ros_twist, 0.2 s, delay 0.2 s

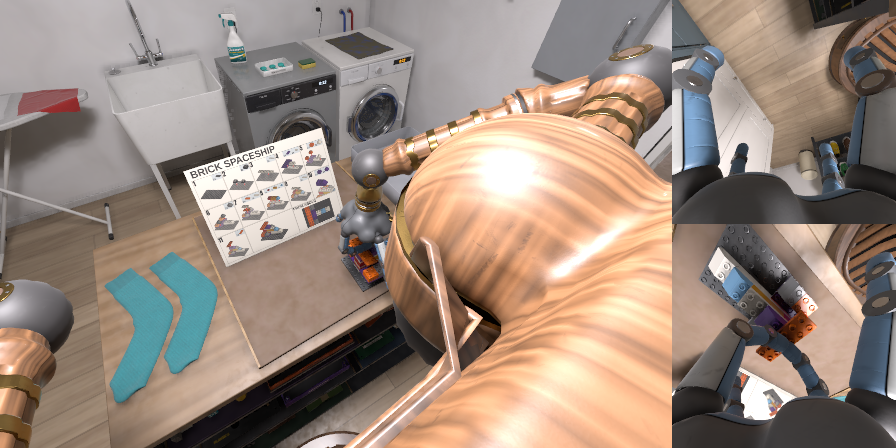R 363 -503 974, 0 0 -100, 35 94 0, 0, tips 0 -5 160, 130 0 170, 0 8 160, -130 0 170. L 554 476 1067, 0 0 -100, 0 -100 0, 195, tips 0 110 179, 110 0 179, 0 -110 179, -110 0 179. Base. Head -50 48. Camera 85 -61 1665, 43 -51 -75, -76 -65 0

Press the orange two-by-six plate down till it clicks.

right_twist: {linear: {x: 0.001, y: 0.000, z: 0.041}, angular: {x: 0.00, y: 0.00, z: 0.00}}
right_gripper: {position: 0.000}
right_thumb: {thumb_x: 0.000, thumb_y: 0.000, thumb_z: 0.000}
right_index: {index_x: -0.007, index_y: 0.000, index_z: 0.002}
right_middle: {middle_x: 0.000, middle_y: 0.000, middle_z: 0.000}
right_ring: {ring_x: 0.010, ring_y: 0.000, ring_z: 0.005}
left_twist: {linear: {x: 0.002, y: -0.002, z: 0.000}, angular: {x: 0.00, y: 0.00, z: 0.00}}
left_gripper: {position: 0.195}
left_thumb: {thumb_x: 0.000, thumb_y: 0.000, thumb_z: 0.000}
left_index: {index_x: 0.000, index_y: 0.000, index_z: 0.000}
left_middle: {middle_x: 0.000, middle_y: 0.000, middle_z: 0.000}
left_ring: {ring_x: 0.000, ring_y: 0.000, ring_z: 0.000}
cmd_vel: {linear: {x: 0.000, y: 0.000}, angular: {z: 0.00}}
head: {pan: 0.00, tilt: 0.00}
